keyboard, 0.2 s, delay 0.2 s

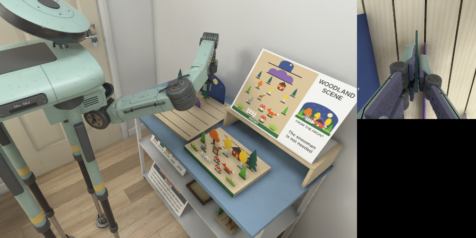R 148 672 1077, 0 100 1, -76 1 -65, 2. Base. Camera 824, 1 63 77, 100 -1 0

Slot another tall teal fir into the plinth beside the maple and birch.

> d10 r1 s46 e1 x2
